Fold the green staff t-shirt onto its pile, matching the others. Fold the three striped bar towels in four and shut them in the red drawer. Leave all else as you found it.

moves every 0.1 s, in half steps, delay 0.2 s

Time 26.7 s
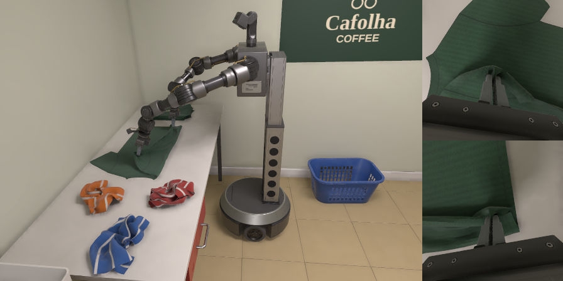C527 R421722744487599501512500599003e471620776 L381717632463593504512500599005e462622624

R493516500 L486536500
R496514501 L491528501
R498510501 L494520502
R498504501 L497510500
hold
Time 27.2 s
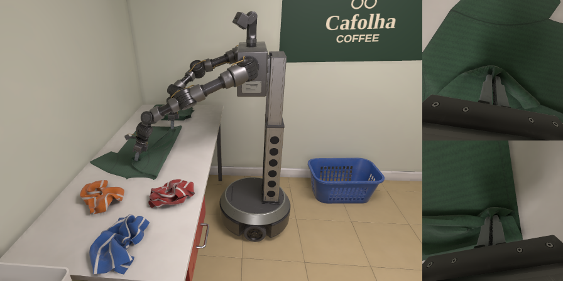C527 R419725744487599501512500599003e472624772 L378724632463593504512501599005e461632638

hold
hold
hold
R501502502
R503498500 L502496499
R506494501 L504488499500500497500
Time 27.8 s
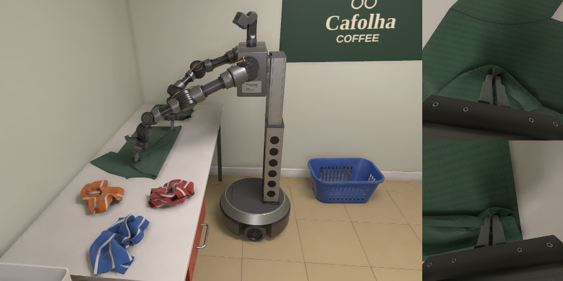C527 R419725744487599501512500599003e472624772 L378724632463593504512501599005e461633639

R507488500500500497500 L509474499501500494500
R512484499499500496500 L513464501500500493500
R514478500498500494500 L519456499500500493500
R517476500500500493500 L522452499500500493500
R518478502500500493500 L523450498499500491500
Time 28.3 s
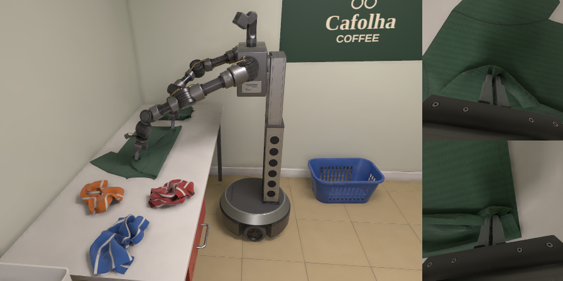C527 R421723744488599501512500599003e471621775 L379719632466594504512500599005e460625631

R519478499500500493500e496490512 L526454499499500491500
R519480499500500493500 L529456499500500490500
R519482499500500493500 L530458498500500490500
R519484499500500493500 L529458496500500490500
R520484498498500494500 L532460497499500488500
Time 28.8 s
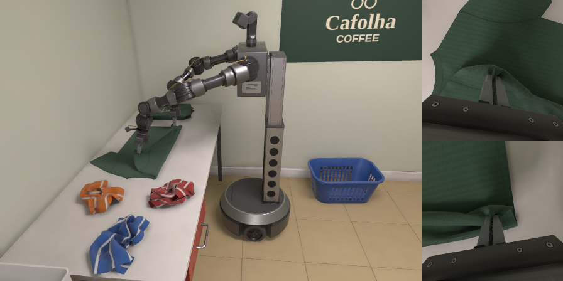C527 R425718743494600501512500599003e470618777 L386708631472596503512500599005e461614621

R520484498498500494500 L534460496499500488500
R520484498500500493500 L538458498499500488500
R522486499500500493500 L541460495499500488500e510460476
R522486497500500493500 L541458495499500488500
R522486499500500493500 L544462493497500490500
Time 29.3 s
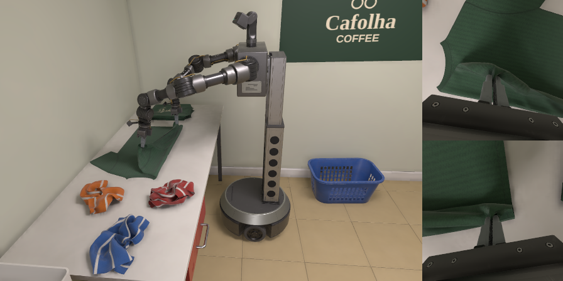C527 R430714743500600500512500599003e470615780 L394698630481598502512500599005e463606615

R520488498500500493500 L547464496497500490500
R520490498498500494500 L548470495499500488500
R523492498498500494500 L547476496499500488500
R525494497500500493500 L550484494499500488500
R525496497500500493500 L548490495499500488500
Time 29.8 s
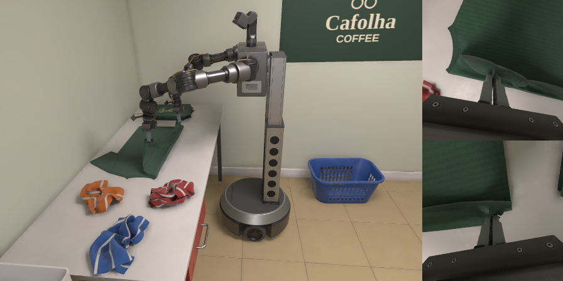C527 R436711742506600499512500599003e469613782 L406688629491600501512500599005e467599608

R527498496500500493500 L551498493499500488500
R529500499500500493500 L551500493499500488500
R530500498499500491500 L553500494499500488500e514484478
R532502497497500492500 L554498496499500488500e513480481
R529502496498500494500 L554500496499500488500e513484481
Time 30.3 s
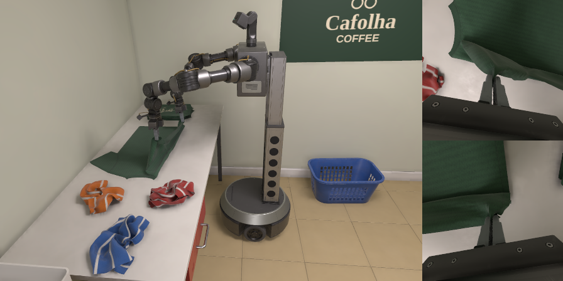C527 R442710742512599499512499599003e469613784 L418687627499600500512500599005e470596603

R528502497499500496500 L548500495500500490500
R522502497499500496500 L540500494500500493500
R518504497499500496500 L531500495498500494500
R512502499 L519500499499500496500e504492495
hold
